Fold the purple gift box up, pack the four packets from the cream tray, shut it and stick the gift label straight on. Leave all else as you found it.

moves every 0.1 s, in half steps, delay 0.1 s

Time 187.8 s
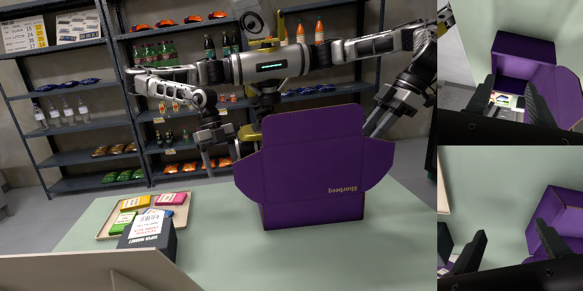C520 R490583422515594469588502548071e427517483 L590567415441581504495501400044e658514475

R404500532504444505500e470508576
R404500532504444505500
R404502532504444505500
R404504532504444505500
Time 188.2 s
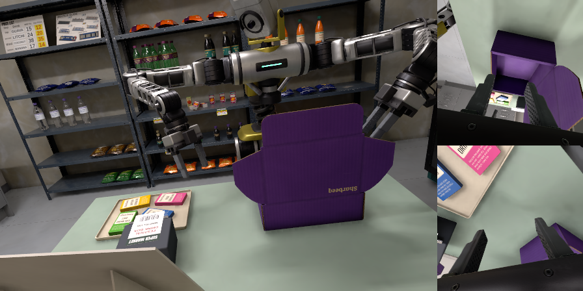C520 R469583429523595480561502579071e419519501 L590567415441581504495501400044e658514475

R408520531504446505500
R414544528504450505500
R439568521503464503500
R472584508501482502500
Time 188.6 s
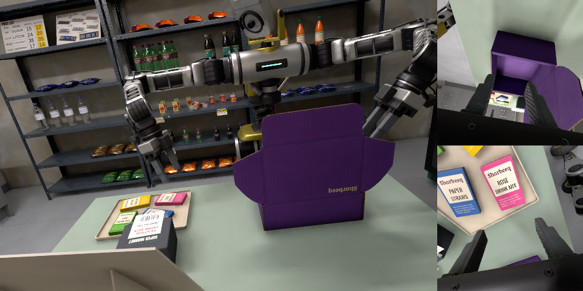C520 R449588436526596493525501597071e417522509 L590567415441581504495502400044e658514475

R494574500
R500548500500500503500
R500524500
hold
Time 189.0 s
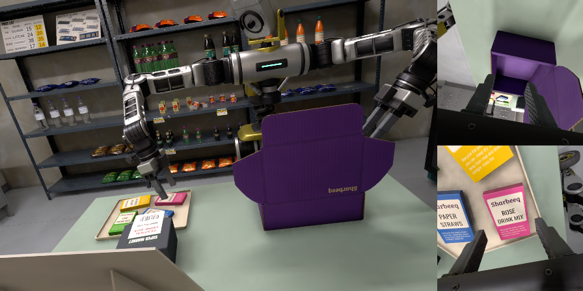C520 R445603437526597496517500598071e418523505 L590567415441581504495502400044e658514475

hold
hold
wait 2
R501500502
R501498504
